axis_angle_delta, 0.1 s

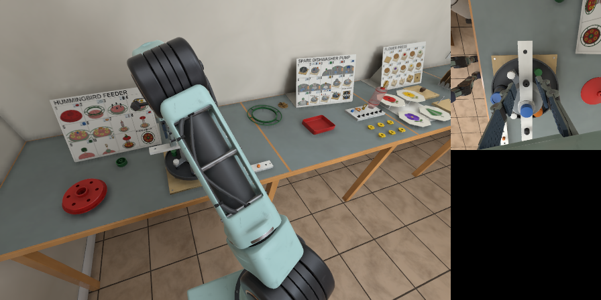R 628 141 205, 2 1 -100, 97 26 3, 45. Base. Camera -2 110 727, 67 -22 -71, -31 -95 0

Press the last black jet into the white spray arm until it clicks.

position: -0.6 -0.2 0.6; rotation: 0.27 -0.96 0.00 7.2
